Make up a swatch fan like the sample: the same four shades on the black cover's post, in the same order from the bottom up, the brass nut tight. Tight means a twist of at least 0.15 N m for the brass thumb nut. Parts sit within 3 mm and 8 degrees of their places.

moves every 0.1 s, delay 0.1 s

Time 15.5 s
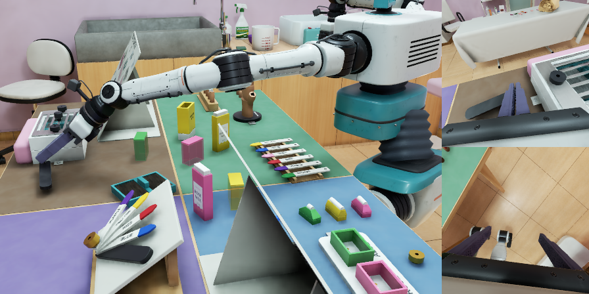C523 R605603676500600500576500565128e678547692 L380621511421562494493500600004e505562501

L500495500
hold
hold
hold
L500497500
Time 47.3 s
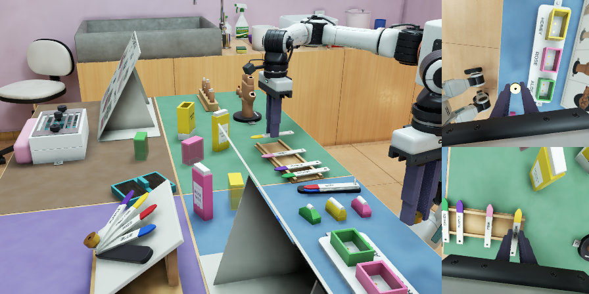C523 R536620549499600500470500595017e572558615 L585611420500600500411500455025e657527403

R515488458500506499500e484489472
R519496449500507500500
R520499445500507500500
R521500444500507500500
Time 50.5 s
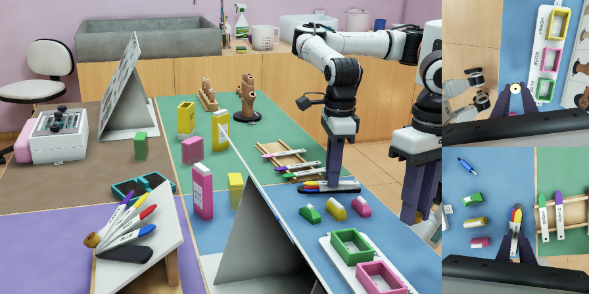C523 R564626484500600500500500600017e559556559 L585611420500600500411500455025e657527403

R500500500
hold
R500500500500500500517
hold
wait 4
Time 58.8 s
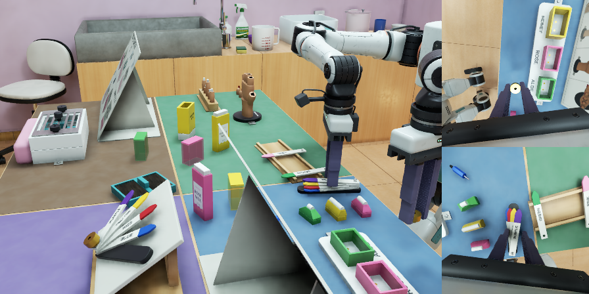C523 R564626485500600500510500600034e559555560 L585611422500600500410500456025e656527404

R499493500500500499500 L495500547500508500500
R496486500500500497500 L494501553500509500500
R486481499499498490500 L494501555501509500500
R478481498499496484500 L494501551501508500500e478493523
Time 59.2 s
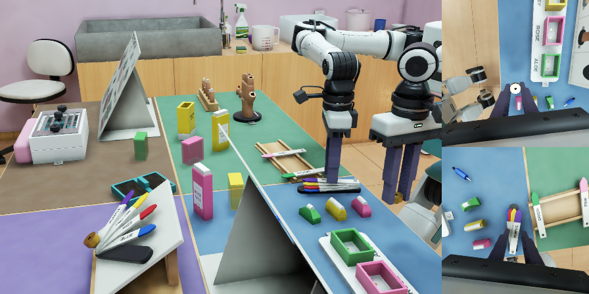C523 R563622485502600500510500600034e559554560 L583611441500600500406500466025e649525410

R484489498499497488500e501498495 L496501532501505500500e486495515
Re501492497 L499500511
R500499499500500500466e502486500
R493499499500499496500e502492495 L499500507500501500500
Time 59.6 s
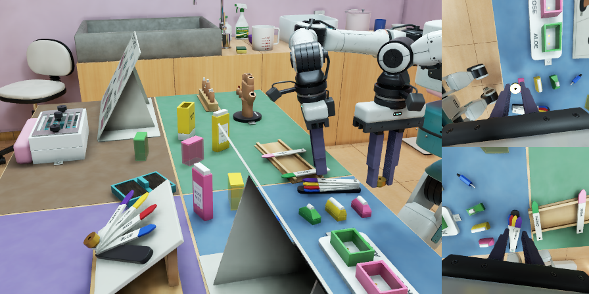C523 R557617485518598499506500600034e559553559 L581611455500600500404500474025e642523417

R484500499500497490500 L498501519500503500500
R479501498500497486500 L497501525500504500500
R479501497499497485500 L497500526500505500500
R483502498499497487500 L497500524500504500500
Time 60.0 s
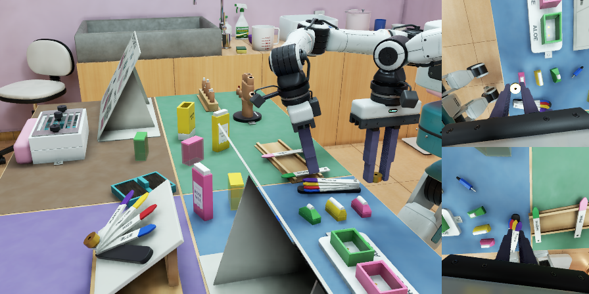C523 R551617484531595500503499600006e560553553 L581612462500600500403500477025e640523420

R489504499500498492500 L497500521500503500500
R492506499500499496500 L498500519500503500500
R493507500500499497500 L498500519501503501500
R492507499501499496500 L498500519501503501500
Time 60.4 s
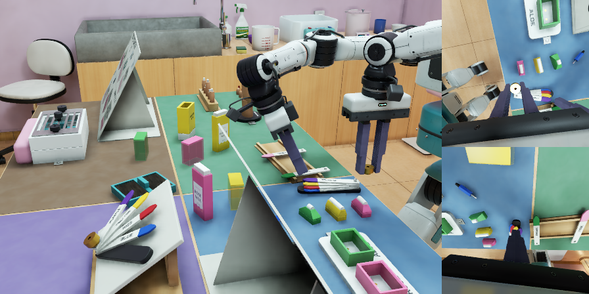C523 R546618483545589500499500600000e563558542 L579612472500600500402500483025e635523426

R494507499501499496500 L498500518500503500500
R498511500500499498500e518510470 L497503523500504500500
R500517501e506510491 L496508533500506500500
R500519501500500500500e501510499 L496513531500505500500
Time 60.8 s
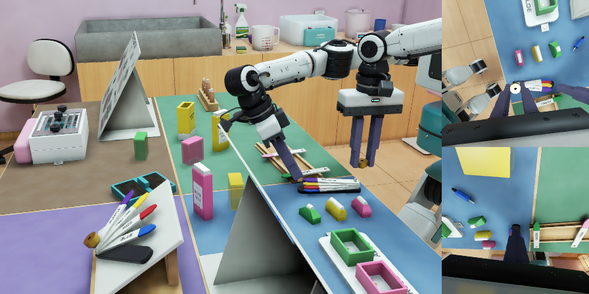C523 R544622483550587501498500600000e570563528 L578612480500600501401500488025e632523432

R500516501e503509497 L498517518500503500500
R500511499e503506496 L499515506
R500507499 L501511501
R499505500 L500505501
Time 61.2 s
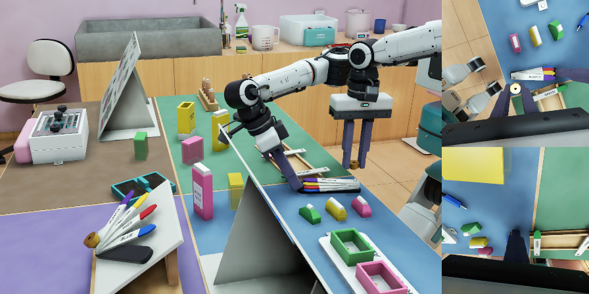C523 R544629484550586501498500600000e571566527 L577619489500600500400500493025e627527438

hold
hold
L500501499
L500501496
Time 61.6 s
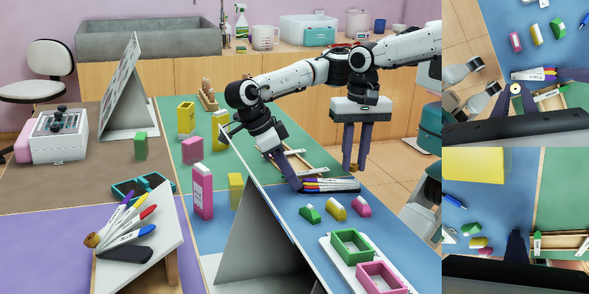C523 R544629484550587500498501600000e571566527 L578620490500600500400500493025e626527438

L500502492
L500503488
L500504486
L500503489
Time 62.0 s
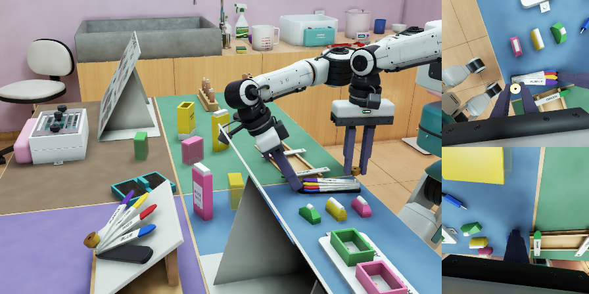C523 R544629484550586500498501600000e571566527 L578621486500600500400500493025e627528436

L500502496
L500503499499500500500
L500505500
L500505500
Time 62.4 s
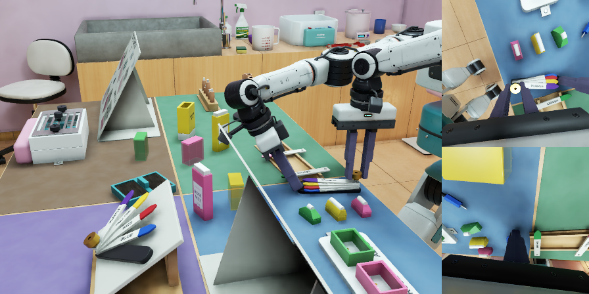C523 R544629484550586500498501600000e571566527 L578622484500600500400500493025e628528434

L499504500
L500503500
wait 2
L500504500500508500500
L500504500500519500500
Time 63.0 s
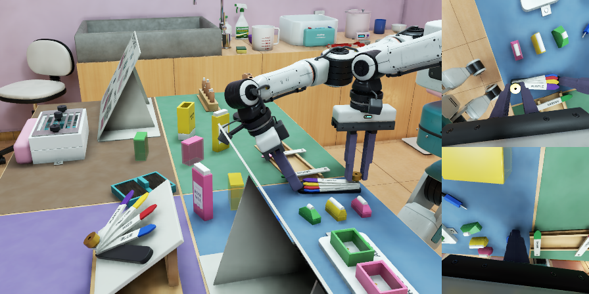C523 R544629484550587500498501600000e571566527 L578623484500600500400500493025e627528435

L500504500500534500500
L500504500500547500500
L500504500500553499500
L500504500500554499500
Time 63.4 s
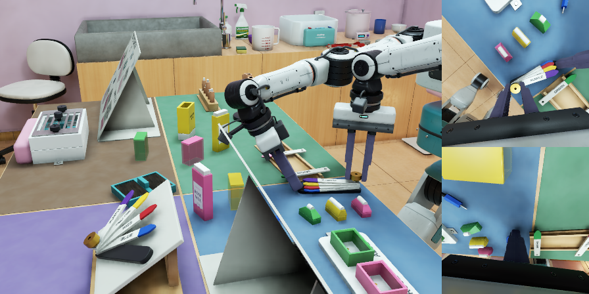C523 R544629484550587500498501600000e571566527 L578623484500600500408500539025e627532432

L500504500500554500500
L500504500500554500500
L500504500500554499500
L500504500500554499500e498509497
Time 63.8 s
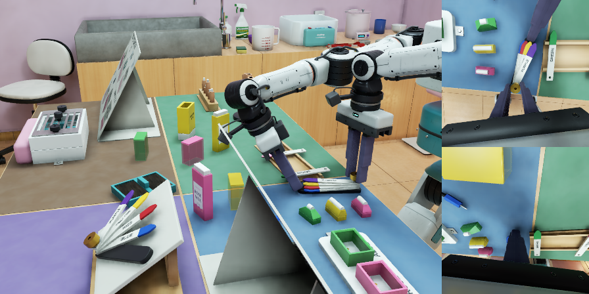C523 R544629484550587500498501600000e571566527 L578623484499600500464500593025e626537429

L500504500500554500500
L500504500500554500500
L500504500500554499500
L500504500500554499500
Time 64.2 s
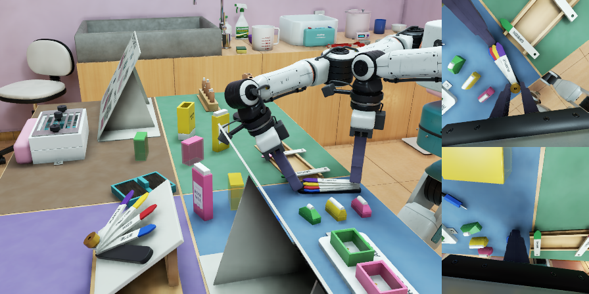C523 R544629484550587500498501600000e571566527 L578623484499600500543500591025e626541428

L500504500500554500500
L500504500500554500500
L500504500499554500500
L500504500499554500500
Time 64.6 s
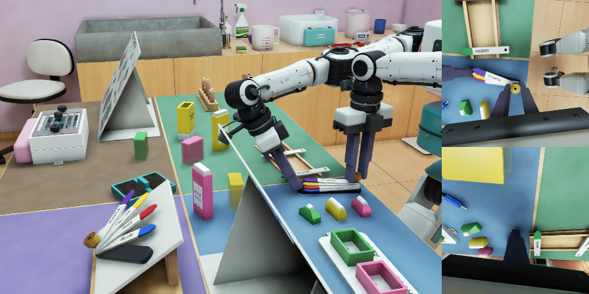C523 R544629484550587500498501600000e571566527 L578623484500600500595500532025e625545426

L500504500500554499500e499505499
L500504500500554499500
L500504500500554500500
L500504500500554500500
